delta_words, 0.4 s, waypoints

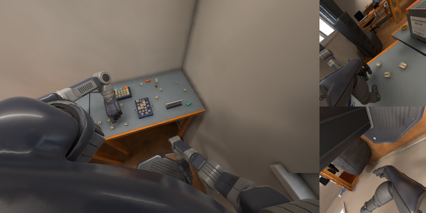R 167 782 -48, 34 -27 -90, 12 96 -24, 96, tips 15 -12 123, 21 106 124, 4 106 125, -13 107 122, -28 104 102. L -270 611 293, 2 100 -4, -31 5 95, 20, tips 17 -22 106, 17 -72 108, 6 -43 74, -10 -40 66, -22 -39 59. Base. Camera 1438, 0 86 52, 100 0 0

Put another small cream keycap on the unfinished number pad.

R near 1 tipaway 0 L left 40 down 17 near 16 tipnear 1 cw 25t500500499i500500500m500500499r500500500l500500500 B500500500
